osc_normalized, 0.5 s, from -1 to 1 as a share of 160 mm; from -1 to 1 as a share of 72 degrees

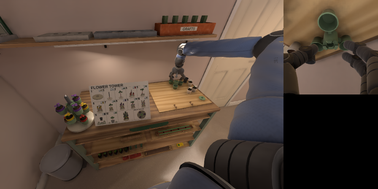R 799 -760 117, 28 -36 -89, 78 62 -1, 56, tips 0 -40 177, 15 38 178, -15 38 178. Base. Head -25 39. Camera 133 -44 647, 70 -32 -64, -42 -91 0

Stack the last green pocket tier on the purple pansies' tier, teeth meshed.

[0.074, -0.144, -0.055, -0.012, -0.007, -0.003, 0.27, 0.000, 0.000, 0.000, 0.000, 0.000, 0.000, 0.000, 0.000, 0.000, 0.000, 0.000, 0.000, 0.000, 0.000]
